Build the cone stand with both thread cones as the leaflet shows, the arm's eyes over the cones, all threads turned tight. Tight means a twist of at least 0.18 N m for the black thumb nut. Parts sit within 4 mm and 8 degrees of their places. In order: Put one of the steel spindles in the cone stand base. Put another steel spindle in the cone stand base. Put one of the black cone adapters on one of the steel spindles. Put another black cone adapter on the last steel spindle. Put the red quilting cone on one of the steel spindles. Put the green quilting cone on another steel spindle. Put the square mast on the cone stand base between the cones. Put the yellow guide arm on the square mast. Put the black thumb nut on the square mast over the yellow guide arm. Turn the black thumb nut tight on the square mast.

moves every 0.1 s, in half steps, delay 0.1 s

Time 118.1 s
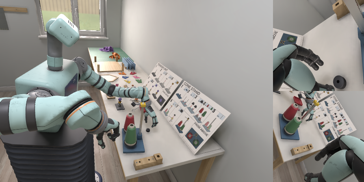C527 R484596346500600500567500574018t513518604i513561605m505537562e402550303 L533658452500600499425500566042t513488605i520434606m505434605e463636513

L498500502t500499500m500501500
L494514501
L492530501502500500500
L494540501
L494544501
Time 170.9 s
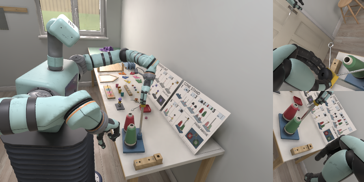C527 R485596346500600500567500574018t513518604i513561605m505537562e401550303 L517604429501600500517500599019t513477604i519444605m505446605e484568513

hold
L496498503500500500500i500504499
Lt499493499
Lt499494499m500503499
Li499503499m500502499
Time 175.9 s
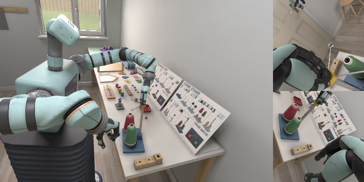C527 R484596346500600500567500574018t513518604i513561605m505537562e401550303 L516605429500600500512500599019t512476604i520445605m505444605e483566514

Lt500502500i500499500m500498500
L498498502t500502500i500498500m500498500
Lt500502500i500497500m500497500
Lt500503500i500497500m500497500
Lt500503500m500498500
hold
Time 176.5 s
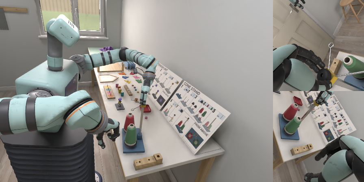C527 R484596346500600500567500574018t513518604i513561605m505537562e401550303 L516605429500600500512500599027t513480604i520441605m505440605e483566514

Lt500501500
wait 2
L498496502500490500500t500501500i500499500
L498496502500474500500
L496496503500446498500
L496496503500422498500
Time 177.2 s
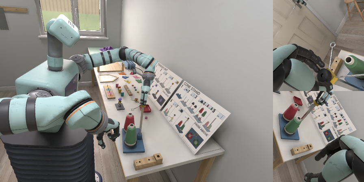C527 R484596346500600500567500574018t513518604i513561605m505537562e401550303 L516605429500600500502500600030t513482604i520439605m505439605e483565515

L496496503500412500500
L496496503498416500500
L496494503498450498500e482448489
L498496502500484498500
hold
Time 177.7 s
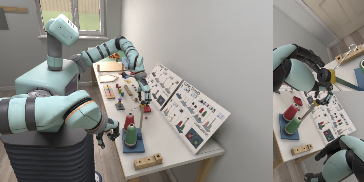C527 R484596346500600500567500574018t513518604i513561605m505537562e402550303 L516604429501600500438501578030t513482604i520439605m505439605e476548516

L499498504500500500500
Lt500498500i500503500m500503500
Lt500495500i500505500m500505500
Li500505500m500505500
Lt500496500i500505500m500506500
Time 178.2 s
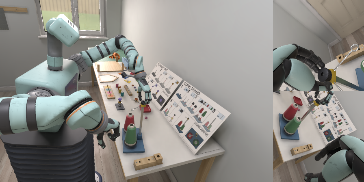C527 R484596346500600500567500574018t513518604i513561605m505537562e402550303 L516604430501600500437501578026t513480604i520442605m505442606e476548516

Lt500496500i500505500
L498498502t501487496i499506498m500506497
L498498502500502500500t503473489i498512495m500512493
Lt504464482i497517493m499516491
L496496503500504500500m499517492
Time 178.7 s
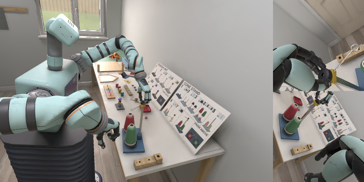C527 R484596346500600500567500574018t513518604i513561605m505537562e402550303 L516604430501600500438500578018t513476604i521445605m505445605e476548516

L496496503500520500500t504465483i497519493m500519491
L498496500500538500500t504466483
L498496502500546500500t504468484m499518491
L496498503500546500500t503470486i495515494m495516492
L494498501500546500500t503474490i495513496m496514494
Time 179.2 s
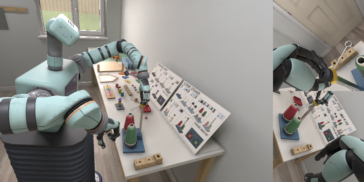C527 R484596346500600500567500574018t513518604i513561605m505537562e402550303 L516604430501600500467500594017t513475604i523446605m506445605e479556518

L496496501500548502500t502477491i496511496m499512495
L498498500500548502500t501479492
L498498502500544500500m501509496
L496498503500526498500t497479492
Lt496477491i497514495m501510496
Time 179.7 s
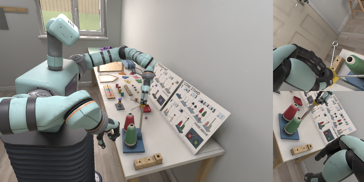C527 R484596346500600500567500574018t513518604i513561605m505537562e401550303 L517604429500600500504500600017t518476604i521444605m504447605e482564516

L494496503500502500500t496475490i497516495m500511495
Lt496474489
Lt496473489m500512495
Lt497480493i499513496m500509496
Lt499493498i500504499m501503499
Lt500501500i500499500m500499500
